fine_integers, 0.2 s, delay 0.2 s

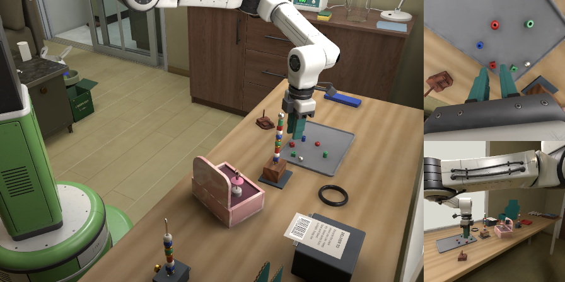R 679 -324 819, 0 0 -100, -14 -99 0, 24. Base. Camera 60 -1052 1413, 36 75 -56, 90 -43 0
67910,-32389,81867,31330,-2226,30,2372,0,0,0

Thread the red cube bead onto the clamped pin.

67968,-31979,79021,31292,-2696,27,2372,0,-2,-1
